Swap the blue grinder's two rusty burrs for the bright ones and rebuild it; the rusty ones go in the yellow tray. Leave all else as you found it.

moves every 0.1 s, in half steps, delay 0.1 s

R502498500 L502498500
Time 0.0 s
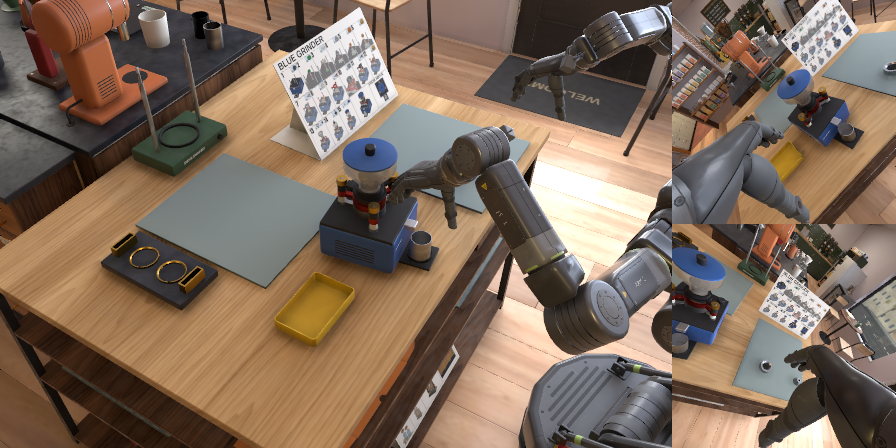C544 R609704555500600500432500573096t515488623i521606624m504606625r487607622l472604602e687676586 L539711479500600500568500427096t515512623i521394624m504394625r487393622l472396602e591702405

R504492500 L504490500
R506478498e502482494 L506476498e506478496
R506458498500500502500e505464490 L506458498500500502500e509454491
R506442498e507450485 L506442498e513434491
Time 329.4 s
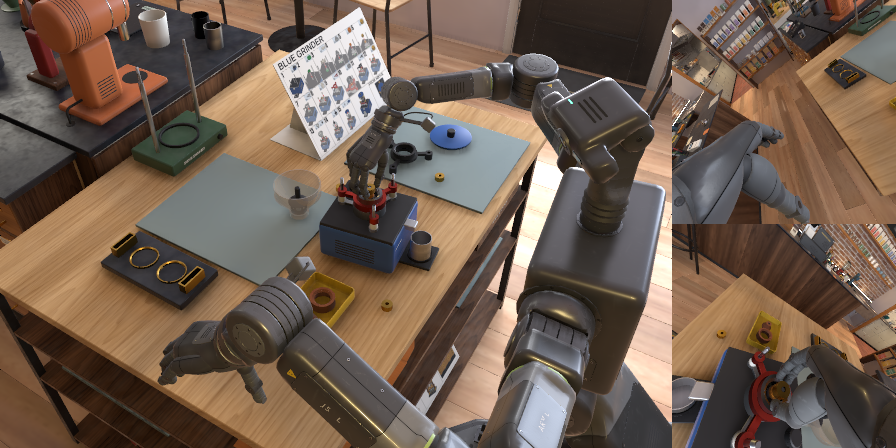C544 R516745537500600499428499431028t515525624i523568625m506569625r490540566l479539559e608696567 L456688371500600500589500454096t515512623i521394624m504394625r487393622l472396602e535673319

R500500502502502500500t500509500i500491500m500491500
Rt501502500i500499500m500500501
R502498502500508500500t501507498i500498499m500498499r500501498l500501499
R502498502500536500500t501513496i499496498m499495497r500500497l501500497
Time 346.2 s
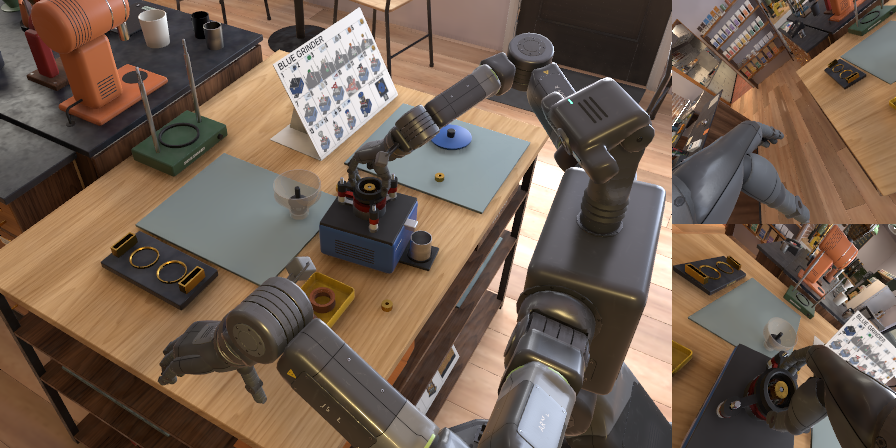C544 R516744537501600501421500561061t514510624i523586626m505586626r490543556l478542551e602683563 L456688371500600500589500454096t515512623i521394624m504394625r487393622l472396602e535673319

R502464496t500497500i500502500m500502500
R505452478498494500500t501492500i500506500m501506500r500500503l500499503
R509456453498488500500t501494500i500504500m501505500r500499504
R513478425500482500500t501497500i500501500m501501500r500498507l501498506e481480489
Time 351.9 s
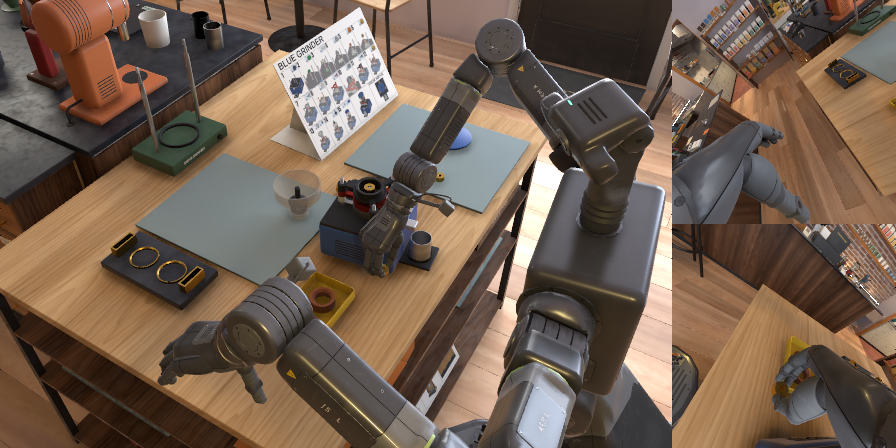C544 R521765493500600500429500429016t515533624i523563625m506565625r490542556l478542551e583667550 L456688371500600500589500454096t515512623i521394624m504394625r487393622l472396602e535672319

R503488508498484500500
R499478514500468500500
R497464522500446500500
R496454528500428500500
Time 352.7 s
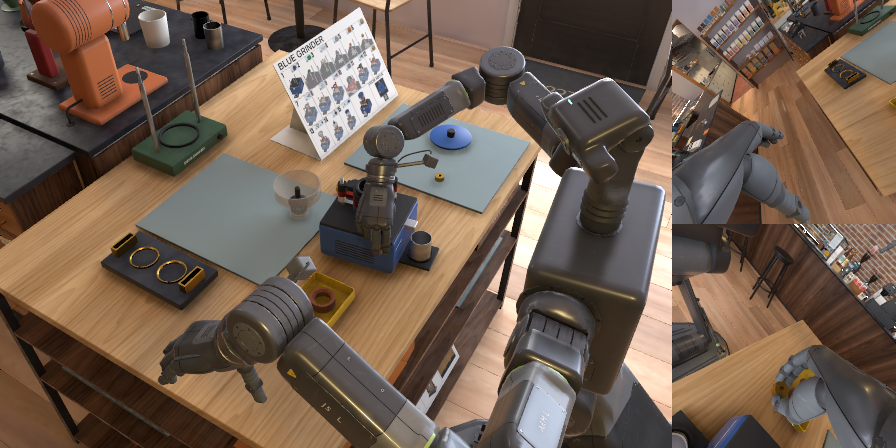C544 R520752500500600500489500401016t515533624i523563625m506564625r490542556l478542551e586689559 L456688371500600500589500454096t515512623i521394624m504394625r487393622l472396602e535673319

R495444538502406500500
R493448545502406500500e433488454
R493454549502406500500e439476450
R493458551502408500500e445472450
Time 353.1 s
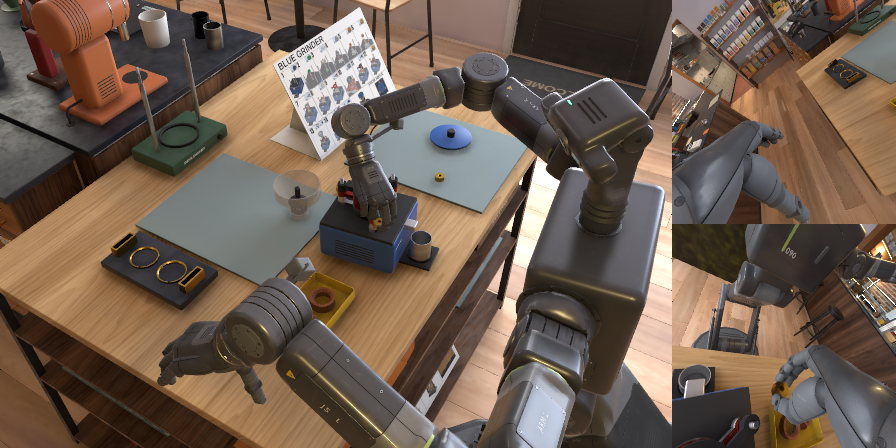C544 R519740509499600499557499418016t516533624i523563625m506565625r490542556l478542551e572686550 L456688371500600500589500454096t515512623i521394624m504394625r487393622l472396602e535672319

R493464547504416500500e453480455
R493472543504428500500e461480460
R494478534504446500500e478468467
R498486526504462500500e488460473
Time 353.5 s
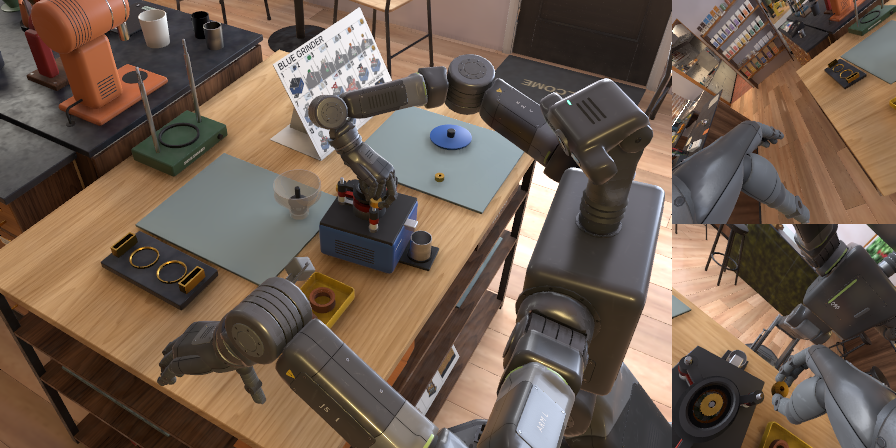C544 R517734518500600498591499459016t516533624i523563625m506565625r490542556l478542551e566682543 L456688371500600500589500454096t515512623i521394624m504394625r487393622l472396602e535672319

hold
hold
R502500502502498500500
hold
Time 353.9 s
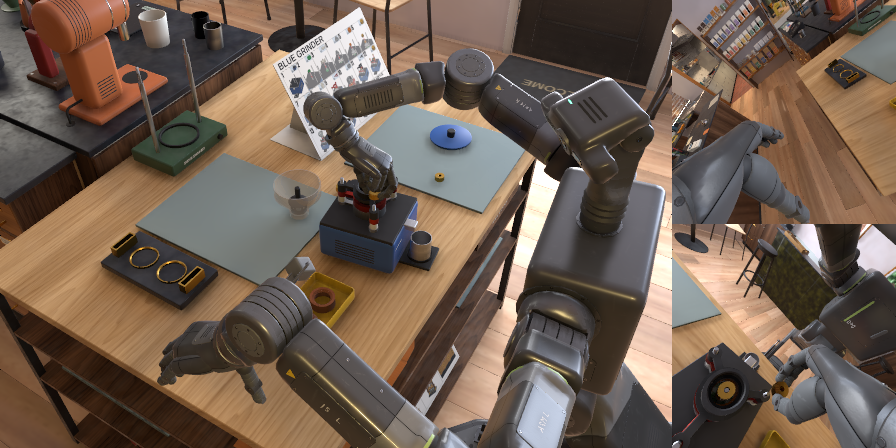C544 R517733520500600500595500470016t516533624i523563625m506565625r490542556l478542551e565679541 L456688371500600500589500454096t515512623i521394624m504394625r487393622l472396602e535672319

R502498502
hold
R502508502
R502522502
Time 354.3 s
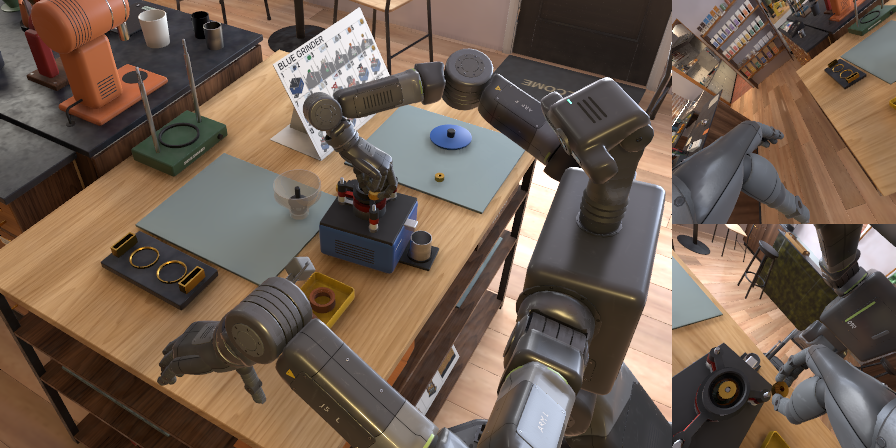C544 R517733520500600500596500471016t516533624i523563625m506565625r490542556l478542551e565679541 L456688371500600500589500454096t515512623i521394624m504394625r487393622l472396602e535672319

R502534502
R502534502
R502532502
R504526502e498506500
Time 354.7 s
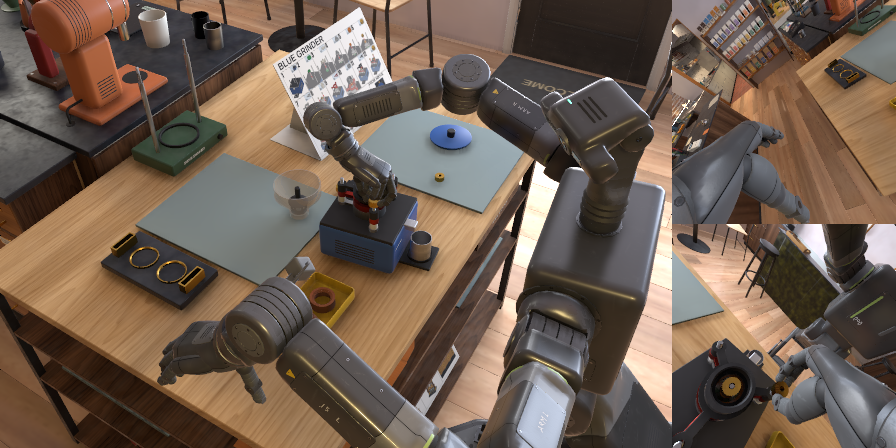C544 R517739520500600500596500471016t516533624i523563625m506565625r490542556l478542551e564682541 L456688371500600500589500454096t515512623i521394624m504394625r487393622l472396602e535672319

R504516500
Rt500514496m500493498r500501500
hold
hold
R502502500500546500500
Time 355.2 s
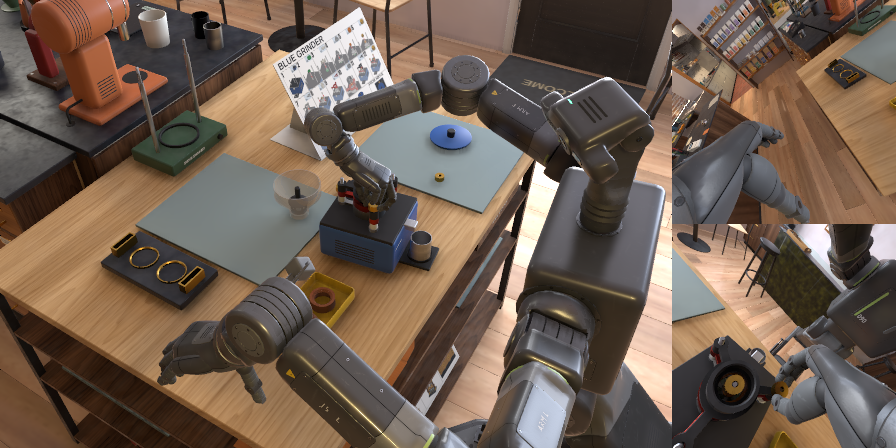C544 R517742520500600500596500471016t516532624i523562625m506564625r490543556l478542551e564683542 L456688371500600500589500454096t515512623i521394624m504394625r487393622l472396602e535672319

R502502500500590502500e537508538
R502502500498616502500
R502502500498618500500e572498555
R502502500498620500500
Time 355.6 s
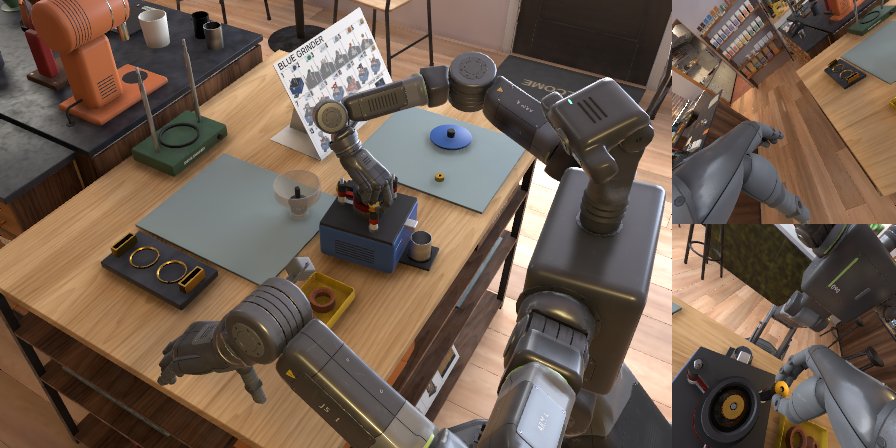C544 R517742520500600501565501424016t515532624i523562625m506564625r490543556l478542551e574683550 L456688371500600500589500454096t515512623i521394624m504394625r487393622l472396602e535672319

R502502498500620500500
R502502500500620502500
R500502500498620502500
R500502500498618502500
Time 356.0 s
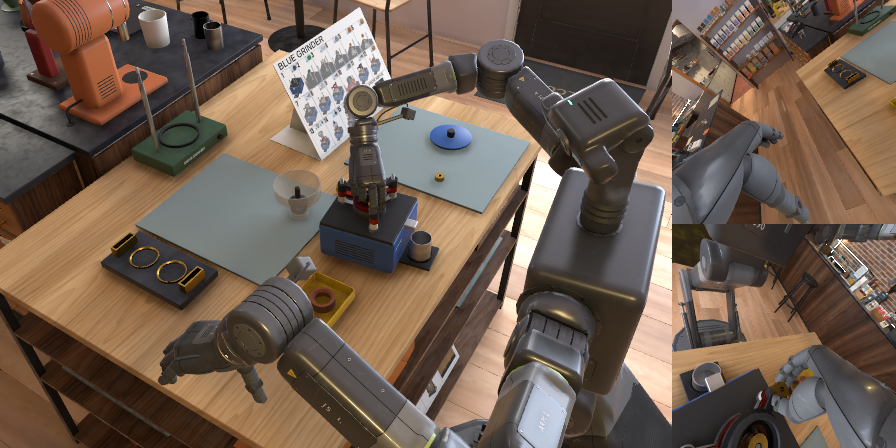C544 R517742520501600502500502400016t515532624i523562625m506564625r490543556l478542551e587682558 L456688371500600500589500454096t515512623i521394624m504394625r487393622l472396602e535673319

R500502500498614502500e579464515
R498502500498602502500
R498502500498588502500e537432485
R498502500498580502500
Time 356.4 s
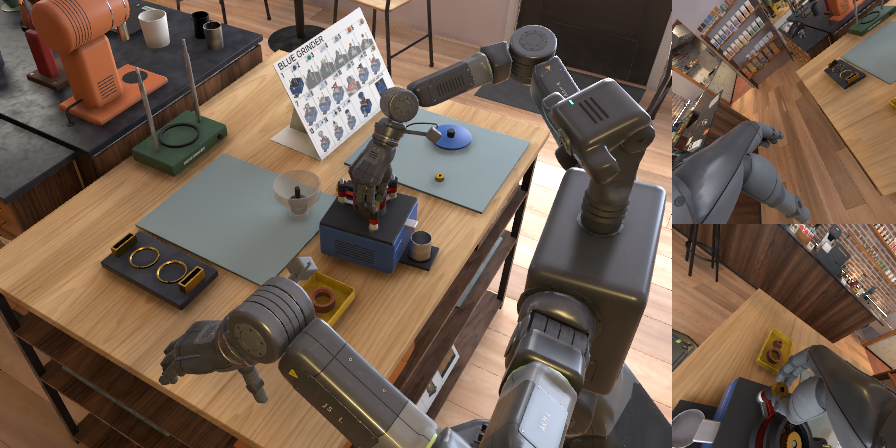C544 R517742520500600501426501433016t515531624i523562625m506564625r490543556l478542551e605673561 L457688371500600500589500454096t515512623i521394624m504394625r487393622l472396602e535673319

R498502500500570500500t501516495m500494498
R500502502500560500500
R500502502500554500500e485436457
R500502502500552500500e488464475
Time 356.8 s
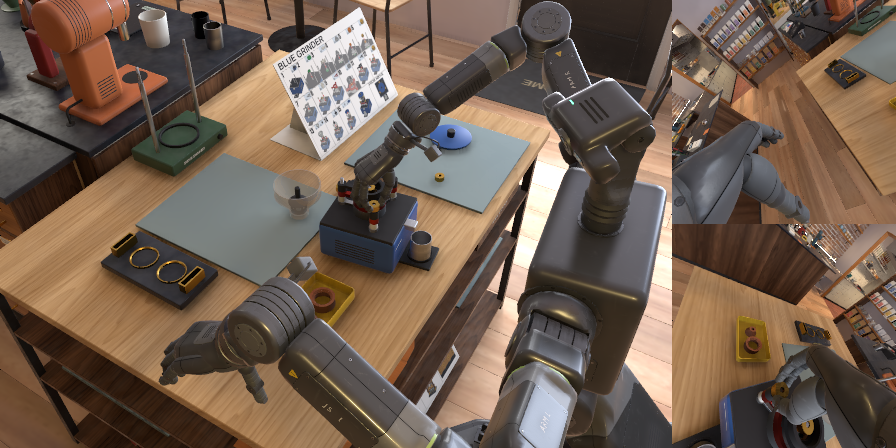C544 R517742520500600500405500468016t514532624i523562625m506564625r490543556l478542551e604660555 L457688371500600500589500454096t515512623i521394624m504394625r487393622l472396602e535673319

R500504504500556500500e489494493
R500504504500568500500e485518509
R500502504500578500500e475540518
R500502504500590500500e457550517
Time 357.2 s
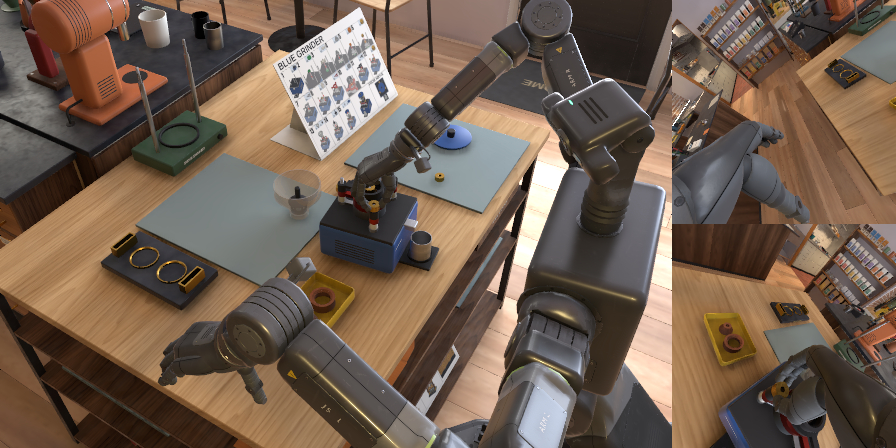C544 R517742520500600500401500512016t514532624i523562625m507565625r490543556l478542551e601659553 L456688371500600500589500454096t515512623i521394624m504394625r487393622l472396602e535672319

R500502504500606500500e430542499
R500502504502616500500
R500502504502618500500
R502502504502620500500e401486432
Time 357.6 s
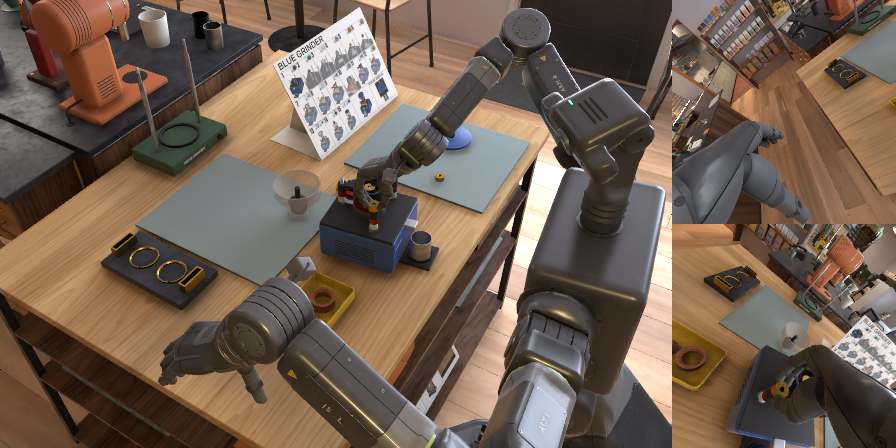C544 R517742520500600500432500574016t514532624i523562625m507565625r490543556l478542551e586663549 L456688371500600500589500454096t515512623i521394624m504394625r487393622l472396602e535672319

R502502504500622500500
R504502504500622498500t503515495e418504437
R504502504500620498500e428510443
R506502504500620498500e438510446
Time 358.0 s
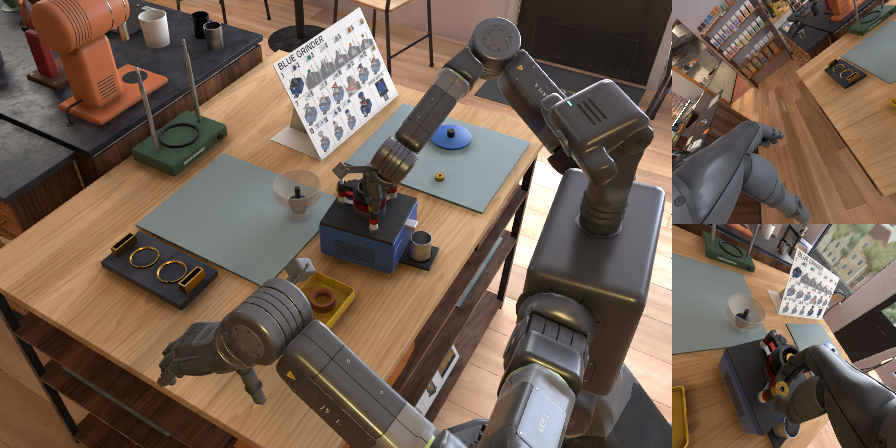C544 R517742520499600499497501600016t515532624i523562625m507565625r490543556l478542551e574662540 L456688371500600500589500454096t515512623i521394624m504394625r487393622l472396602e535672319

R506502502500620498500
R506502502500600498500
R506502500500558498500
hold
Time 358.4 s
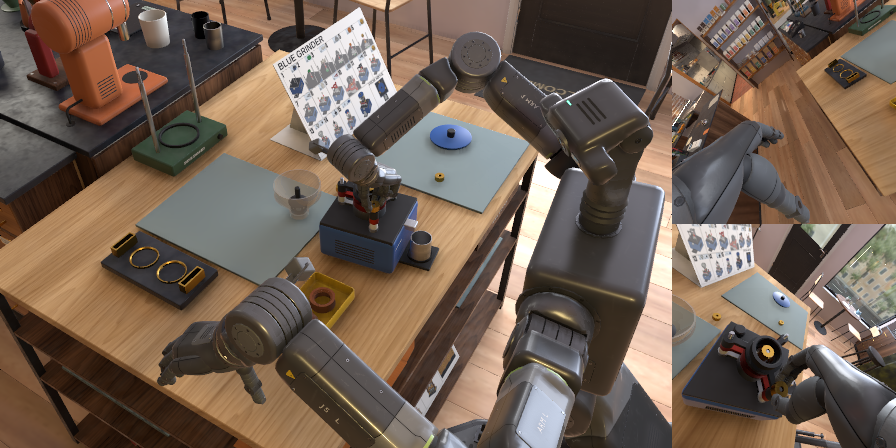C544 R517742520500600500571500570016t516532624i523562625m507564625r490543556l478542551e564666533 L456688371500600500589500454096t515512623i521394624m504394625r487393622l472396602e535672319

hold
hold
Rt500513496i500495498m499495498
R506502500500490498500t500505499i500498500m500498500
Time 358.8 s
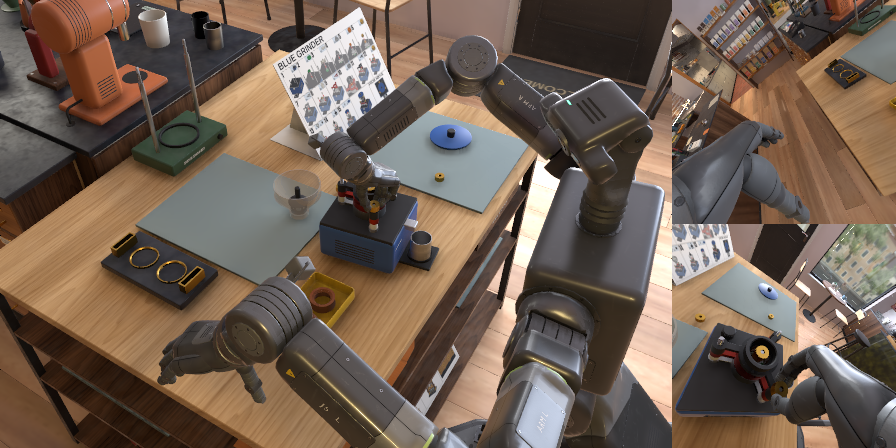C544 R517742520500600500574500568016t517532624i523562625m507564625r490543556l478542551e563666533 L456688371500600500589500454096t515512623i521394624m504394625r487393622l472396602e535672319

R506502502500452500500t500499500i500501500m500501500
R506502502500410500500t500499500e529474514
R506502502500384500500t499498500i499502500m500502500
R504500500500378500500t499498500i500502500m500503500
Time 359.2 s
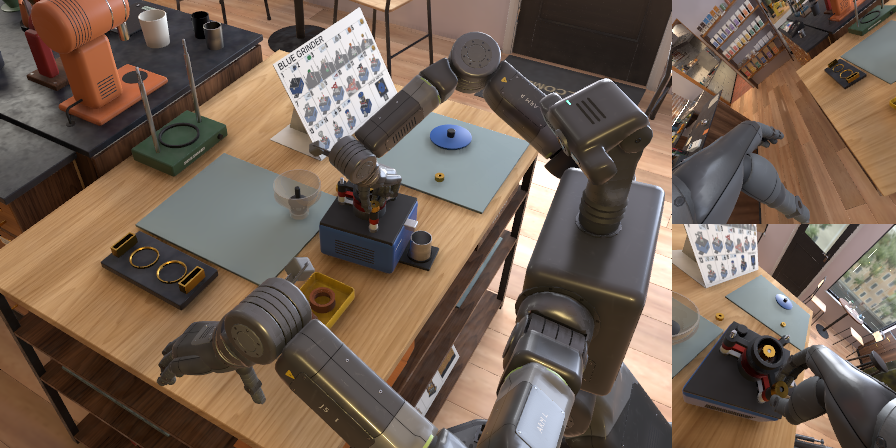C544 R517743520500600500551500586019t518530624i524564625m506564625r490543556l478542551e566664534 L456688371500600500589500454096t515512623i521394624m504394625r487393622l472396602e535672319

R504498500500378500500t499498500i500503500m500504500e565480546
R502498502500378500500
R502498502500378500500t499498500i500502500r500498503l500498503e586500562
R502500500500378500500
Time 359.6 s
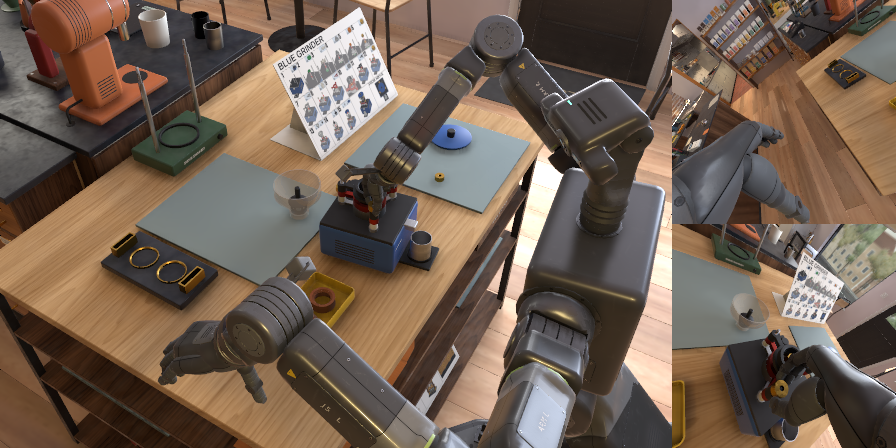C544 R517743520500600500471500596025t517527624i524567625m506568625r490543556l478542551e578661543 L456688371500600500589500454096t515512623i521394624m504394625r487393622l472396602e535672319

R502500500498380500500r500499502e602548579
R502500502498382500500t499499500r500500503l501499503
R500498504498394502500r500500504l501499504
R500498504498406502500t499499500i500501500e564528530
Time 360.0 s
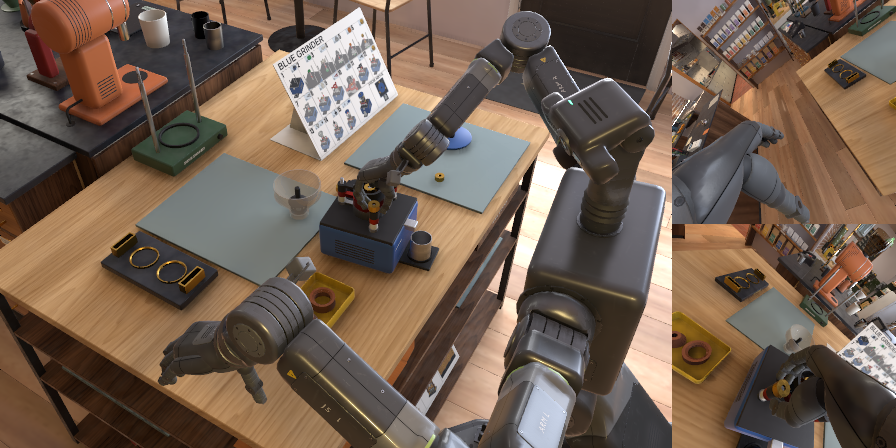C544 R517743519502600500410501544027t516526624i524568625m506569625r490541559l478540554e597668557 L456688371500600500589500454096t515512623i521394624m504394625r487393622l472396602e535672319

R500500502498416502500r500500503l500500503
R500498502498420502500
R500498502498426502500r500500502l500500502e519550521
R498498504498426500500e508570524
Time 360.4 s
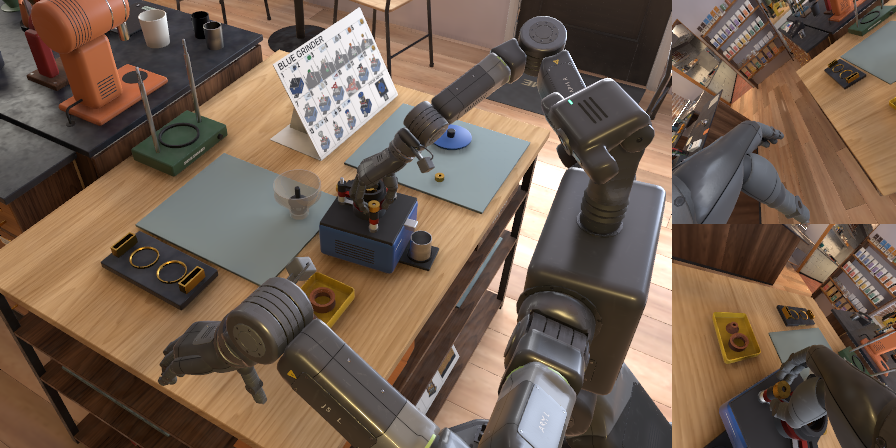C544 R518743519501600501401501485029t515525624i524569625m506569625r490541564l478539558e607673562 L456688371500600500589500454096t515512623i521394624m504394625r487393622l472396602e535673319

R500500504500422500500r500499501e491588521
R500500504500416500500r500499501
R502500504500408500500
R500500502500396500500
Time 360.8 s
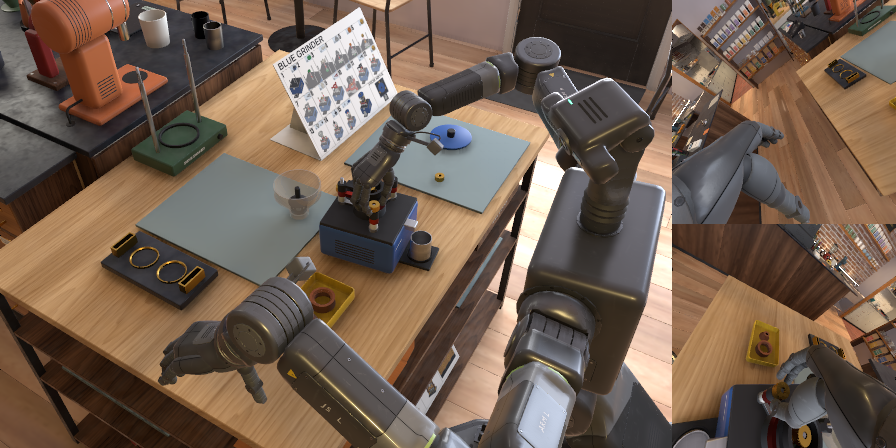C544 R517743520501600501422501437029t515525624i524569625m506569625r490540565l478539559e606687565 L456688371500600500589500454096t515512623i521394624m504394625r487393622l472396602e535673319

R502500500498386500500
R500500500498378500500
R500500500500376500500e399514459
R500500500500378500500
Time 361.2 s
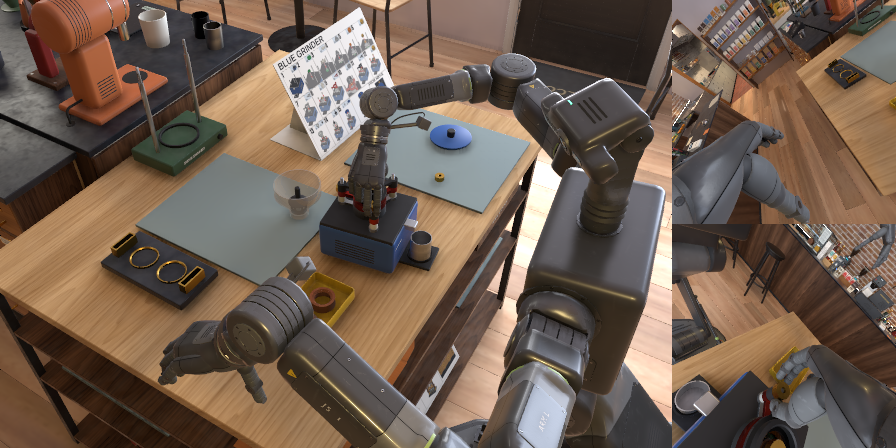C544 R517743520500600500486500401029t515525624i524569625m506569625r490540566l478539559e592695562 L456688371500600500589500454096t515512623i521394624m504394625r487393622l472396602e535673319

R502500500502378500500e402496442
R502500500502378500500
R502498502502380500500e422466437
R502500502502378500500e436438436
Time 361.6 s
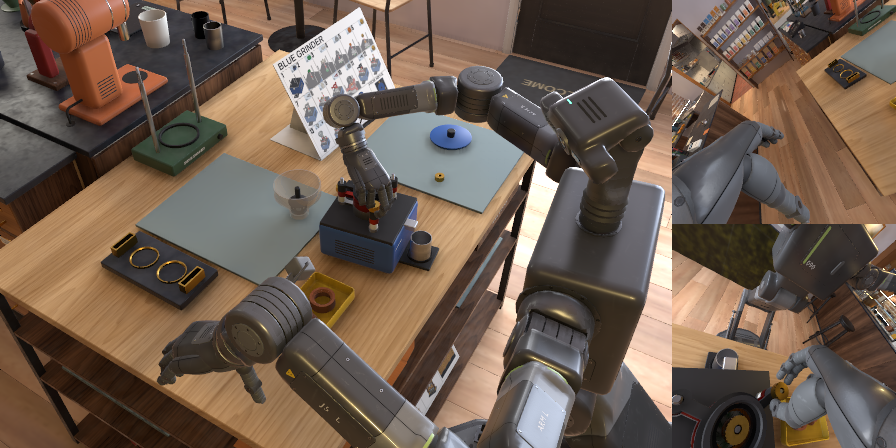C544 R517743520499600499563500422029t515525624i524569625m506569625r490540566l478539559e573695552 L456688371500600500589500454096t515512623i521394624m504394625r487393622l472396602e535672319

R502496504504388500500e452428439
R502496504504428500500
hold
R502500504502494500500
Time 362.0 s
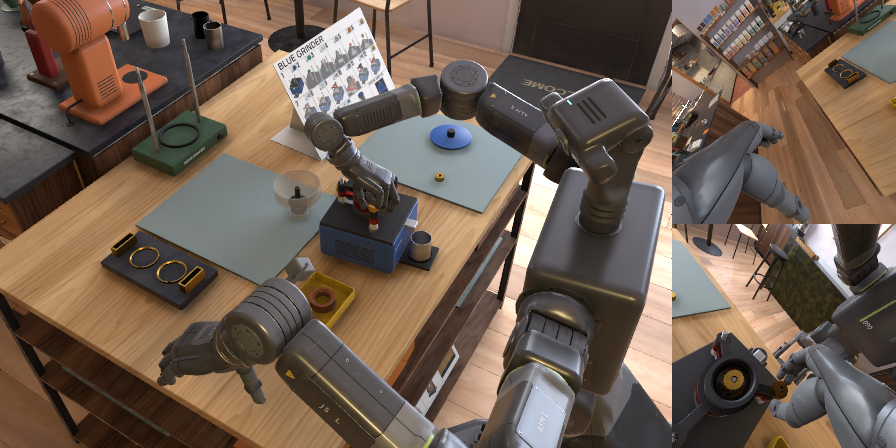C544 R517743519500600499599500484029t515525624i524569625m506569625r490540566l478539559e563685542 L456688371500600500589500454096t515512623i521394624m504394625r487393622l472396602e535672319

hold
hold
Rt500506500i500495500m500494500
R502498500500502500500t500510500i500489500m500490500
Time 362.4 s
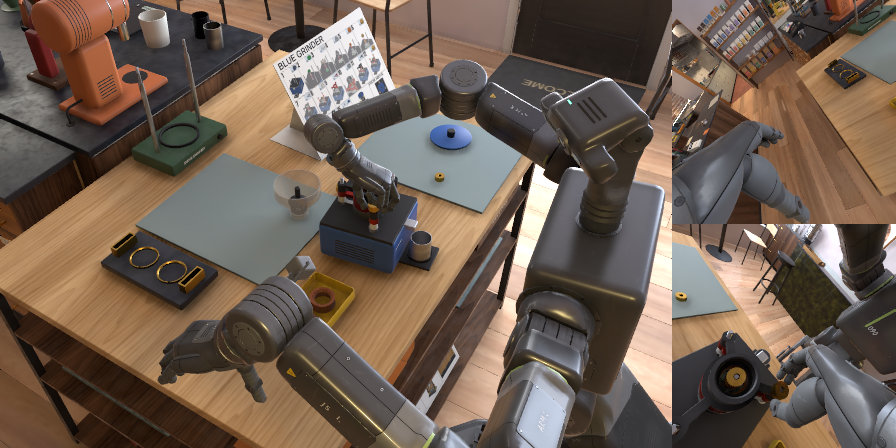C544 R517743520500600500599500485029t515525624i524569625m506569625r490540566l478539559e563685541 L456688372500600500589500454096t515512623i521394624m504394625r487393622l472396602e535672319

R504498502500504502500t500504500i500499500m500499500
R504498502t500508498i499499499m500499499r500500498l501500498
R504498502500530500500t501515495i499496498m500497497r500500497e506498506
R504498502500574500500t502516494i499494498m499495497r500500497l501501497
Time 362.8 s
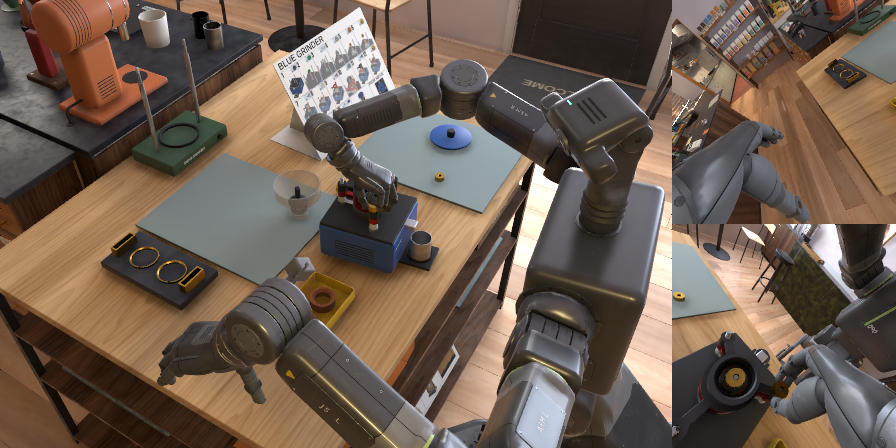C544 R517743520500600500599500483020t515529625i523564625m506564625r490540565l479539559e564685542 L456688371500600500589500454096t515512623i521394624m504394625r487393622l472396602e535672319

R504498502500608500500t502517495i499492498m499494498r500500497e543504539
R506498502498620500500r500500497l501500498
R506496500498622500500r500500497l500500498e574494555
R506498500498624500500t504516495r500500497l500500498
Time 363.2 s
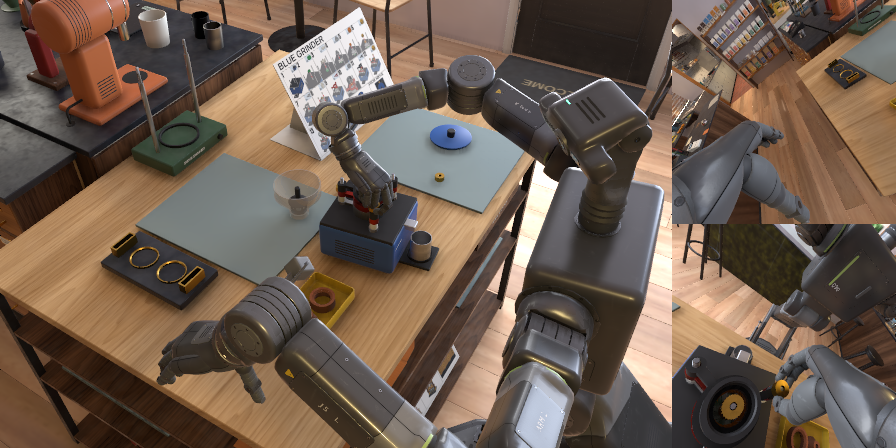C544 R517743520500600501571501430016t513531624i523563625m506561624r490540561l479540556e570685548 L456688371500600500589500454096t515512623i521394624m504394625r487393622l472396602e535672319

R504498500500624500500l500500498e596484554
R504498500500622500500r500501497l500501498
R506498500498624502500e605474539
R506498500498624502500
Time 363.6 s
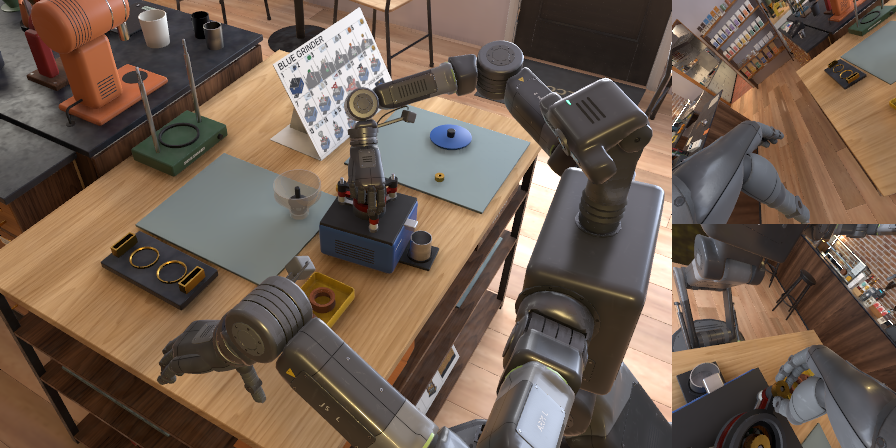C544 R517744520501600501496501400016t513531624i523563625m505561624r491540558l479540553e588683559 L456688371500600500589500454096t515512623i521394624m504394625r487393622l472396602e535672319

R504498500498614502500t505516495r499501499l500501499e579448509
R504498498498600502500
R504498498500588502500
R504498498500576502500t505516495r500502499l500500499e509406459
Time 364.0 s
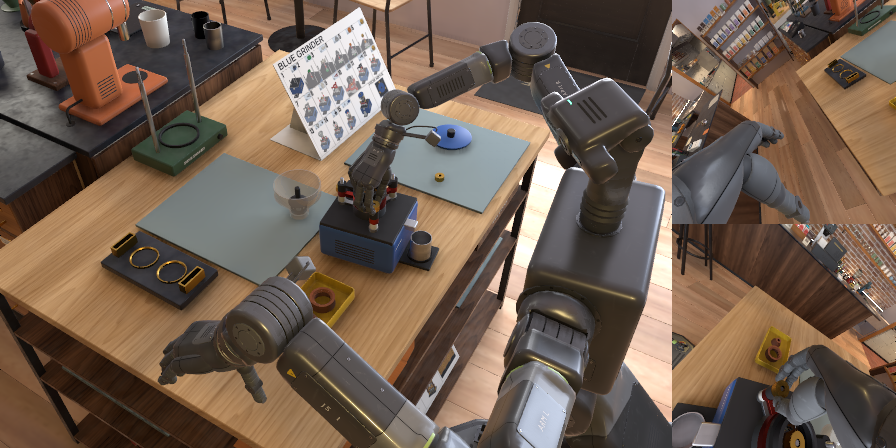C544 R517744520500600500423501436016t513531624i523563625m505561624r490542556l478542552e604670560 L456688371500600500589500454096t515512623i521394624m504394625r487393622l472396602e535673319

R504498498500562500500
R504498498500554500500e491432458
R504498498500550500500e494464476
R504498498498550500500e493486488
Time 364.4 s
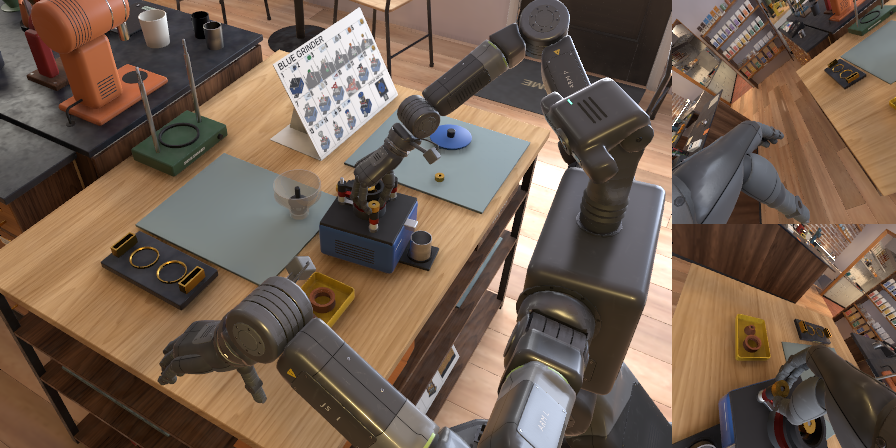C544 R517744520501600501405501469016t513532624i523563625m505562624r490543556l478542551e603658553 L456688371500600500589500454096t515512623i521394624m504394625r487393622l472396602e535673319

R504498498500558500500e490502499
R502498498500568500500e487522511
R502498498500574502500t506515495i499491497e477540518
R502498498500586502500e457550515
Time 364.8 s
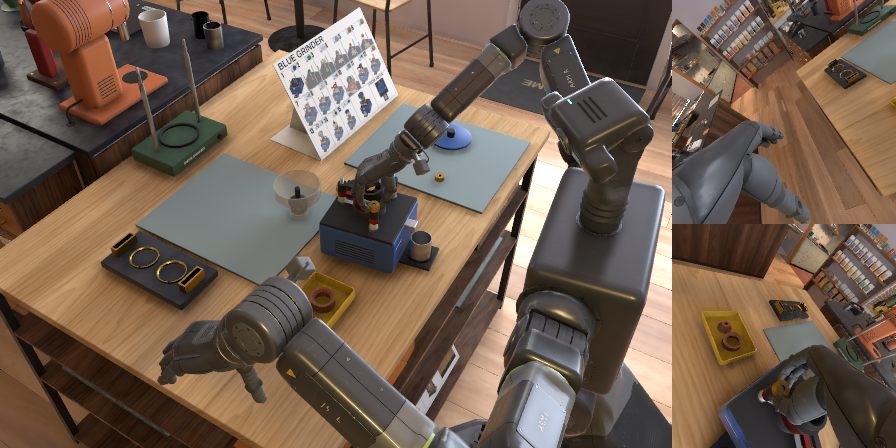C544 R517744520501600500400501507016t513532624i524564625m505562624r490543556l478542551e602658553 L456688371500600500589500454096t515512623i521394624m504394625r487393622l472396602e535673319

R502498498500604500500e429532493
R500498498500616500500
R500498498500622500500e396486439
R500498498502624500500
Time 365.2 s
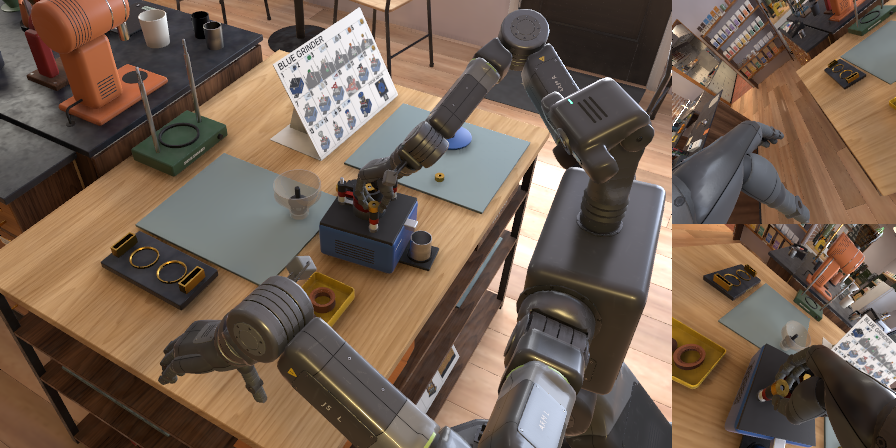C544 R517744520500600499433501574016t515532624i524564625m505561624r490543556l478542551e586663549 L456688371500600500589500454096t515512623i521394624m504394625r487393622l472396602e535673319

R500498500502624500500e407494432
R500498500502622500500
R500498502500622500500e430508441
R500498502500622500500e443512450
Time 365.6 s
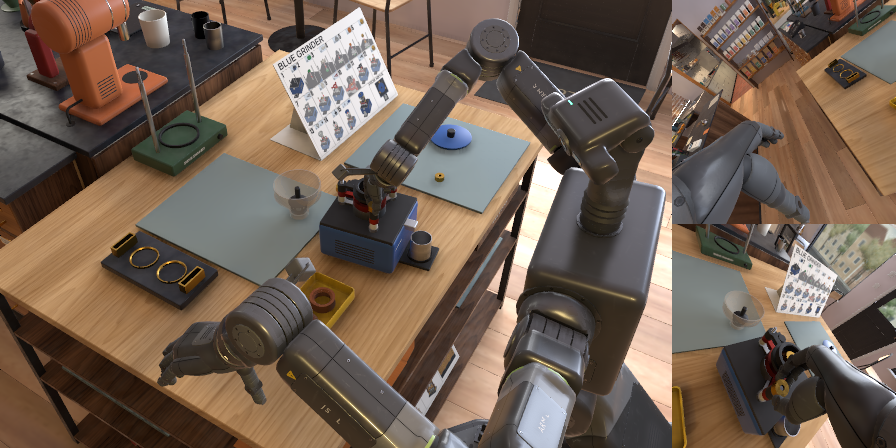C544 R517744520500600500510500600016t515532624i524564625m505561624r490543556l478542551e570664538 L456688371500600500589500454096t515512623i521394624m504394625r487393622l472396602e535672319

R502498502500622500500
R502498502500594498500
R502498502500550498500
Rt502515495i498490497m501497499
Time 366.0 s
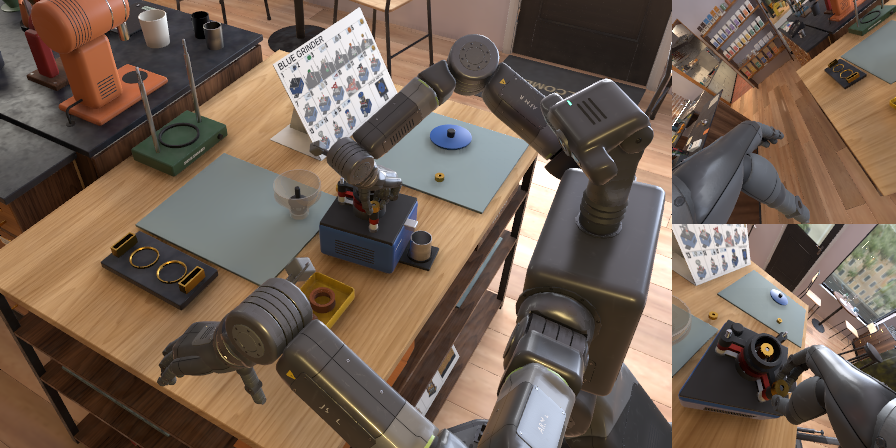C544 R517744519500600500569500572016t516532624i524564625m505561624r490543556l478542551e564667533 L456688371500600500589500454096t515512623i521394624m504394625r487393622l472396602e535672319

hold
hold
Rt502511497i498493498m500498499
R502498504500490500500t500503500i500498500m500499500
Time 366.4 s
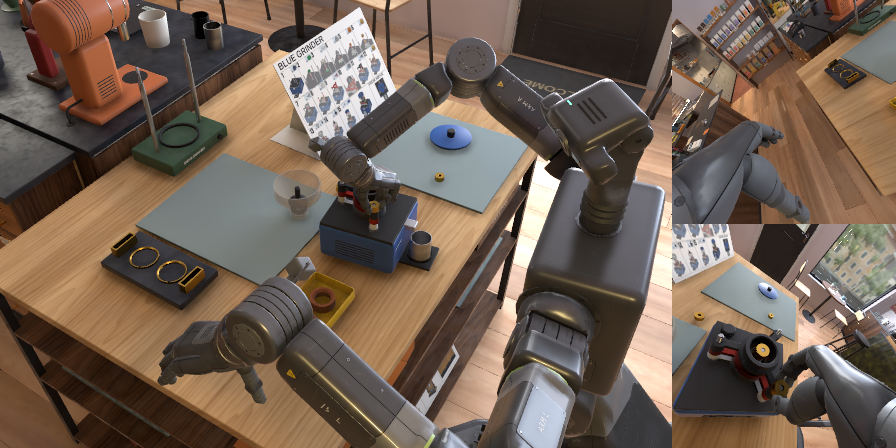C544 R517744520500600500574500568016t516531624i524564625m506561624r490543556l478542551e563668533 L456688371500600500589500454096t515512623i521394624m504394625r487393622l472396602e535672319

R502498504500452500500t500499500i500501500m500501500e514480503
R502498504500410502500t500499500i500501500m500502500
R502498502500386502500t500499500i500502500m500502500
R502498500500380500500t500499500i500503500m500502500e552474535
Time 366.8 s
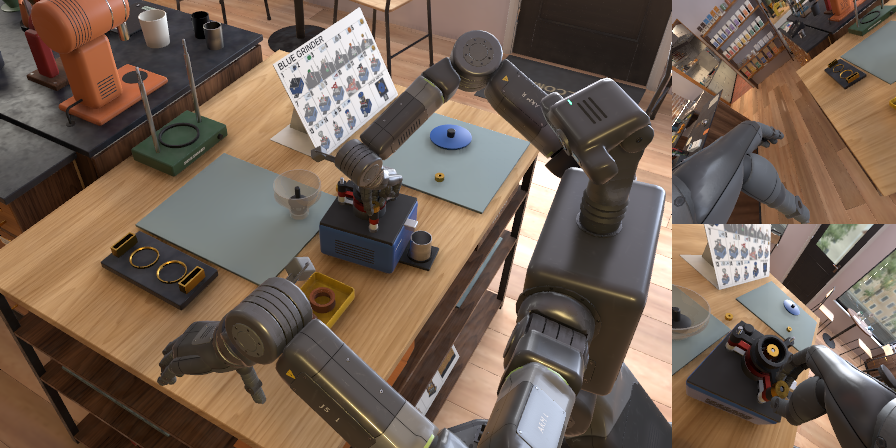C544 R517744520500600500532500595021t516528625i524565625m506563624r490543556l478542551e568663536 L456688371500600500589500454096t515512623i521394624m504394625r487393622l472396602e535672319

R502498500500380500500t500498499m500503500
R502498502500380500500i500501500m500502500
R502498502500380500500t500498500m500503500r500499502l500499501e586500562
R502498500498378500500
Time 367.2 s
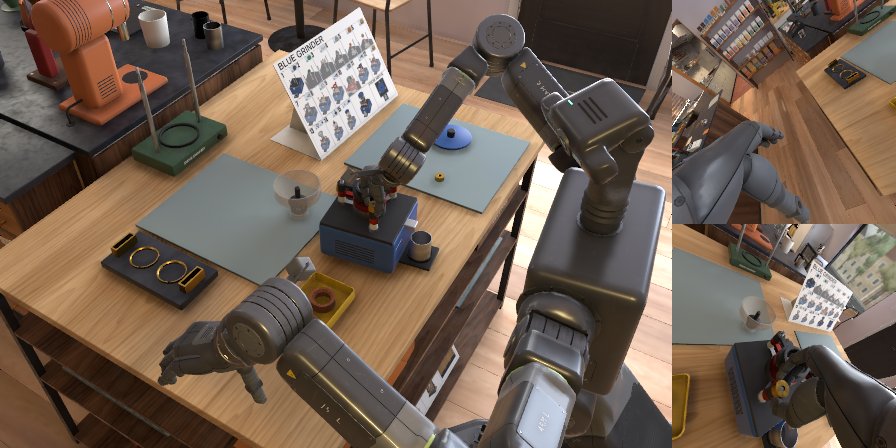C544 R517743520500600500452500588025t516526624i524567625m506565624r490543556l478541551e582661546 L456688371500600500589500454096t515512623i521394624m504394625r487393622l472396602e535672319

R502500500498378500500m500503501l500500501e603546577
R502500502498382500500i500501500r500500503l501500503
R502500504500394502500r500500503
R500498504500406502500r500500503l500500503
